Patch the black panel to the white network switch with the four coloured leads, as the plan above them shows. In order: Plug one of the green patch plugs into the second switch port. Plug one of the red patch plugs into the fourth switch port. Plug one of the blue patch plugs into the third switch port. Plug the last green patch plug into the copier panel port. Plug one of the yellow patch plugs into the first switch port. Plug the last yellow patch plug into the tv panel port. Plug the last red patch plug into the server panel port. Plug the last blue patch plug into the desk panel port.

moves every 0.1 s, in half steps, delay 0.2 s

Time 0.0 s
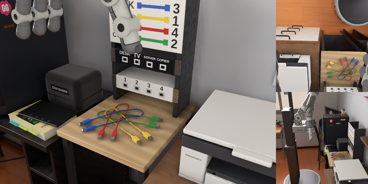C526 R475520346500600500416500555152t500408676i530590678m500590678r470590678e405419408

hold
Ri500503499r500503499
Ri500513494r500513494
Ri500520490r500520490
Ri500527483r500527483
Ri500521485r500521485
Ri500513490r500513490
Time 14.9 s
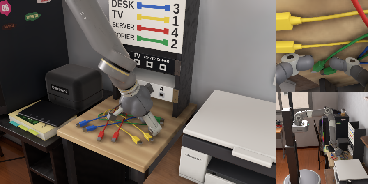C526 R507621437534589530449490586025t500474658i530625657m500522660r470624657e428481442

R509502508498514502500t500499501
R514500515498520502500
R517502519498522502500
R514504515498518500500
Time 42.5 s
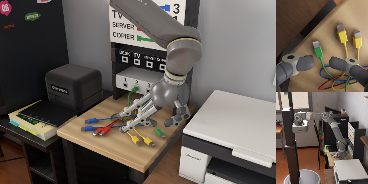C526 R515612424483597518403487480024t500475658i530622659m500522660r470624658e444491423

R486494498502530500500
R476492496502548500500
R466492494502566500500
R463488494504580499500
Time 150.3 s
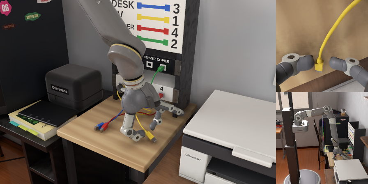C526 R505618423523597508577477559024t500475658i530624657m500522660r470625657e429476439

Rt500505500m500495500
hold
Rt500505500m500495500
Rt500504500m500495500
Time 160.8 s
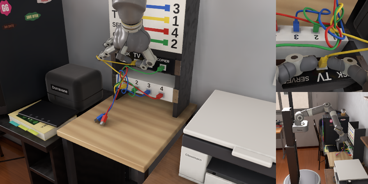C526 R494575465503585553409480537015t500480658i530620661m500518660r470624657e408471455

R487458480492498488500i500522476
R484448477487498482500i500521476
R482442475484498477500i500522475e426488530
R485438471482498477500i500523473e424494530
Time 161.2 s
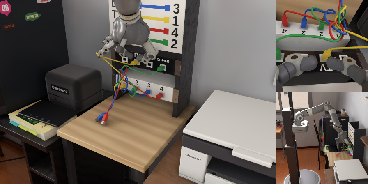C526 R495568461511586550408490537014t500480658i530621660m500517660r470624657e404468456

R485438471483498481500i500525471e434492521
R487442471486498485500i500527469
R486456475489498494500i500529467
R483470481493496503500i500530465
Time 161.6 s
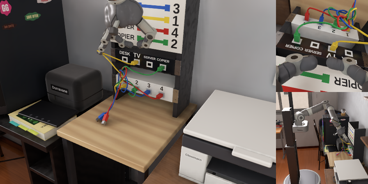C526 R496556455530587539409514538014t500480658i530617663m500517660r470624657e388467462

R482480487i500532463
R482488489498494512500i500534460
Ri500534459
hold
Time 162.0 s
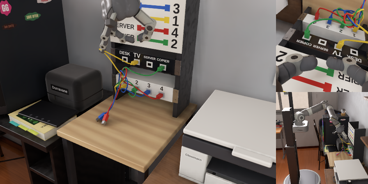C526 R497552453537586535411523539014t500480658i530617664m500517660r470624657e381468464

R479488494t500504500i500521478m500496500
R479482503499492508500t500505500i500511490m500495500
R480476511499492496500i500508493m500495500
R482482509498494489500t500504500m500495500
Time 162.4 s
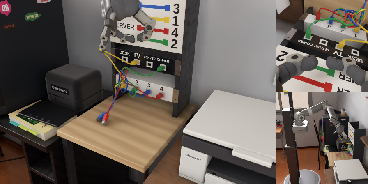C526 R497551453539585534412525540010t500482658i530616664m500516660r470624657e380468464

R489494502498496486500t500504500i500512490m500495500e468520511
R494502497499498482500t500504500m500495500e465530512
R495502495499500482500t500504500m500495500
R494502497500500490500t500504500m500495500
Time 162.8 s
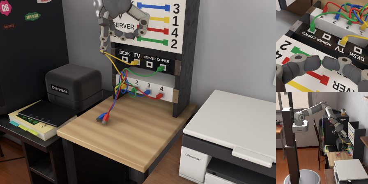C526 R495549455552578534416539539000t500487658i530617664m500509660r470624657e370473467

Rt500505499m500494499
R500500498t500505499
Rt500506499
Rm500495498
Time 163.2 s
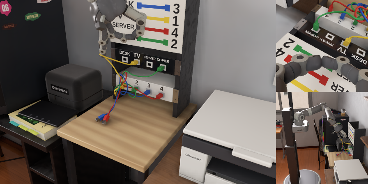C526 R495550454558574533420545539000t500489659i530621660m500508662r470624657e365478469

Rt500502497i500503497m500494496
Rt500506495i500500499m500488492r500496503
Rt500510492i500497502m500481487r500493506
Rt500513491i500495504m500478485r500493506
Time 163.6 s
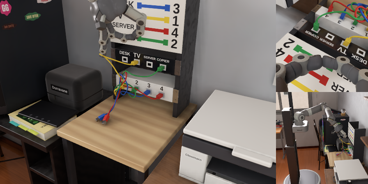C526 R495550454558574533420545539000t500489659i530621661m500508662r470624657e366477469

Ri500495504r500492506
Ri500496503r500492506
Ri500497502r500492506
R498496498i500497502r500492505
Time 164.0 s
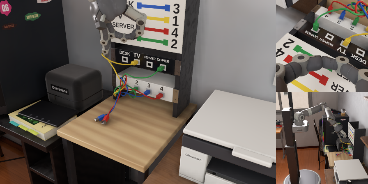C526 R495549454557575533419544539000t500490658i530612668m500507661r470615665e366477469

R496494497r500492505
R494492497i500498501r500494504
R492492497r500494503
R492492497t500505497i500496503m500493495r500494503
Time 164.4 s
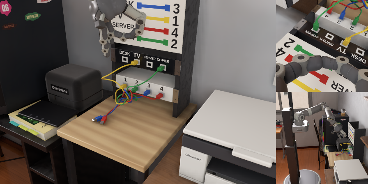C526 R494549454557575533419544539000t500490658i530609670m500507661r470605671e366477469

R493492495t500503498i500492505m500496497r500493504
R495490495t500501499i500497502m500499498r500497501
R495490495t500500499i500507495r500504497
R492492497i500510493r500509494
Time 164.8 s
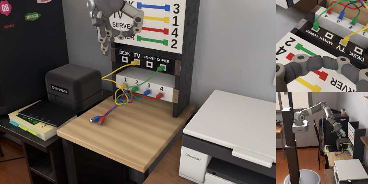C526 R493547453557575533419544539000t500490658i530603674m500508661r470598676e364475468

R492492497r500510494
R494492497i500502498r500507496
R494492497t500501499i500499500m500498498r500505498e494502501
R492492497r500503498
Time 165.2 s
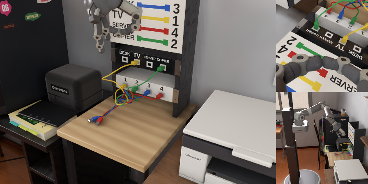C526 R491545452557575533419544539000t500489658i530611668m500509661r470606670e363473468

R493492495
R495490495
R495490495i500501500
R494492497
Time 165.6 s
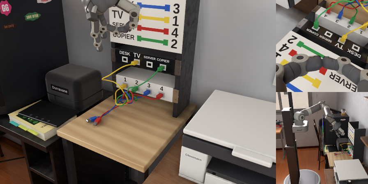C526 R490543451557575533419544539000t500489658i530610668m500509660r470609668e361473468

R494492497
R492492497t500501499
R492492497
R493490495
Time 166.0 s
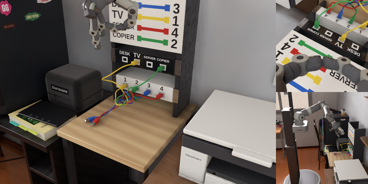C526 R489541450557575533419544539000t500489657i530611668m500509660r470610668e360472467

R495490495
R496494497
hold
hold
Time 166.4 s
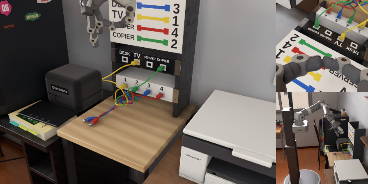C526 R487539450557575533419544539000t500489657i530611668m500509660r470610668e359470467

hold
hold
hold
hold
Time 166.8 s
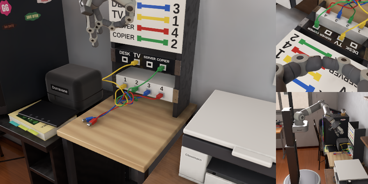C526 R487539450557575533419544539000t500489657i530611668m500509660r470610668e359470467

hold
hold
hold
hold
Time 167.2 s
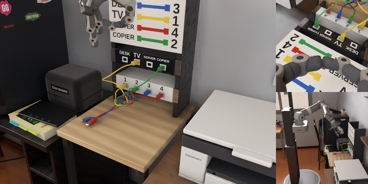C526 R487539450557575533419544539000t500489657i530611668m500509660r470610668e359470467

R500500498500498500500
R493504495499492504500t500499500i500502499m500500499r500502499
R486510487498484510500t500494500i500507495m500506500r500508495
R474518475495468519500t500489500i500511491m500511500r500513491
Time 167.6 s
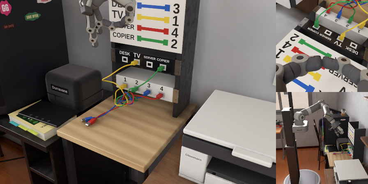C526 R487539449556575534419544538000t500489657i530611668m500509660r470610668e359470467

R463526467491454527500t500489500m500511500r500511491e585458478
R456530460484442532500t500493500i500508493m500507500e593468475
R450534459480436533500m500502500r500503497e591486477
R455534464477434527500t500500501
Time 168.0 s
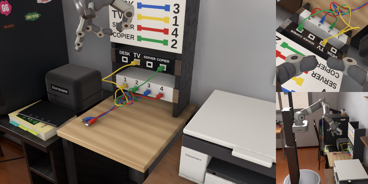C526 R479544444534584542406532512017t500479657i530621660m500519660r470622659e371463464

R462536471477432518500
R469540481478428510500m500499500
R476544488479426503500t500501500e515560517
R479546492480424499500e496574526
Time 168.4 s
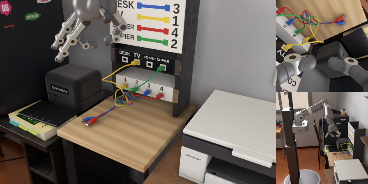C526 R470552437499594534410514459019t500478658i530625657m500520660r470624657e386463461

R479544494481422495500t500501500m500499500e479578527
R479544494483422491500e465580527
R477544494486422489500e455590525
R479544494486422487500
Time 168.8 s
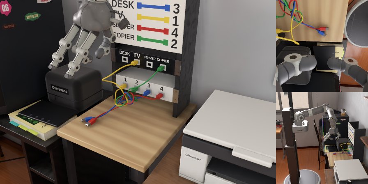C526 R464562434487598514450506414017t500479658i530625657m500519660r470624657e386478466

R479546494489422484500
R479546494493422483500
R479546494495420481500e427602500
R480552497497420479500e427606490
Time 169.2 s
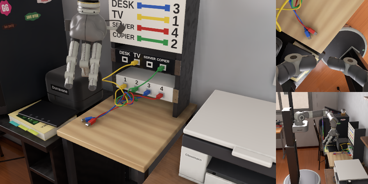C526 R460572433494600498508499400017t500479658i530625657m500519660r470624657e374498470

R497502504500500500500
hold
R499500506
hold
